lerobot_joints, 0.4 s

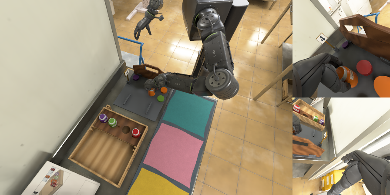R joints 138 12 -139 140 46 -43 123, 378 -29 222, 0 0 -100, 92 39 0, 81, tips 13 -10 103, 18 89 104, 3 90 105, -11 90 102, -24 88 86. L joints 62 89 -105 129 36 -25 35, 351 288 59, 0 0 -100, -84 54 0, 38, tips 12 -9 104, 21 -60 106, 5 -60 105, -8 -33 50, -17 -33 45. Torso joints 842. Base. Camera 381 839 857, 0 -53 -85, -100 5 -3
{"right_j1.pos": 137.6, "right_j2.pos": 12.5, "right_j3.pos": -138.8, "right_j4.pos": 140.3, "right_j5.pos": 45.7, "right_j6.pos": -43.0, "right_j7.pos": 123.5, "right_grip.pos": 100, "right_thumb_x.pos": 12.5, "right_thumb_y.pos": -10.4, "right_thumb_z.pos": 103.3, "right_index_x.pos": 17.7, "right_index_y.pos": 89.0, "right_index_z.pos": 104.3, "right_middle_x.pos": 3.3, "right_middle_y.pos": 89.6, "right_middle_z.pos": 105.3, "right_ring_x.pos": -10.5, "right_ring_y.pos": 89.9, "right_ring_z.pos": 102.2, "right_little_x.pos": -23.7, "right_little_y.pos": 87.9, "right_little_z.pos": 85.8, "left_j1.pos": 62.4, "left_j2.pos": 88.6, "left_j3.pos": -104.6, "left_j4.pos": 129.3, "left_j5.pos": 36.0, "left_j6.pos": -25.4, "left_j7.pos": 34.8, "left_grip.pos": 47, "left_thumb_x.pos": 12.3, "left_thumb_y.pos": -9.3, "left_thumb_z.pos": 104.5, "left_index_x.pos": 20.6, "left_index_y.pos": -60.1, "left_index_z.pos": 105.6, "left_middle_x.pos": 5.2, "left_middle_y.pos": -60.0, "left_middle_z.pos": 105.2, "left_ring_x.pos": -7.8, "left_ring_y.pos": -33.1, "left_ring_z.pos": 49.8, "left_little_x.pos": -17.5, "left_little_y.pos": -33.1, "left_little_z.pos": 44.6, "t1.pos": 841.9, "forward.pos": 0.0, "left.pos": 0.0, "turn_left.pos": 0.0}

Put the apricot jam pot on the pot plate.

{"right_j1.pos": 137.6, "right_j2.pos": 12.5, "right_j3.pos": -138.8, "right_j4.pos": 140.3, "right_j5.pos": 45.7, "right_j6.pos": -43.0, "right_j7.pos": 123.5, "right_grip.pos": 100, "right_thumb_x.pos": 12.5, "right_thumb_y.pos": -10.3, "right_thumb_z.pos": 103.3, "right_index_x.pos": 17.8, "right_index_y.pos": 89.0, "right_index_z.pos": 104.3, "right_middle_x.pos": 3.3, "right_middle_y.pos": 89.6, "right_middle_z.pos": 105.3, "right_ring_x.pos": -10.6, "right_ring_y.pos": 89.9, "right_ring_z.pos": 102.2, "right_little_x.pos": -23.7, "right_little_y.pos": 87.8, "right_little_z.pos": 85.8, "left_j1.pos": 66.2, "left_j2.pos": 94.3, "left_j3.pos": -98.9, "left_j4.pos": 133.1, "left_j5.pos": 52.7, "left_j6.pos": -30.2, "left_j7.pos": 22.7, "left_grip.pos": 29, "left_thumb_x.pos": 13.4, "left_thumb_y.pos": -29.3, "left_thumb_z.pos": 101.5, "left_index_x.pos": 19.3, "left_index_y.pos": -50.1, "left_index_z.pos": 103.5, "left_middle_x.pos": 5.2, "left_middle_y.pos": -50.9, "left_middle_z.pos": 102.1, "left_ring_x.pos": -8.8, "left_ring_y.pos": -34.1, "left_ring_z.pos": 48.0, "left_little_x.pos": -17.5, "left_little_y.pos": -34.1, "left_little_z.pos": 42.8, "t1.pos": 841.9, "forward.pos": 0.0, "left.pos": 0.0, "turn_left.pos": 0.0}
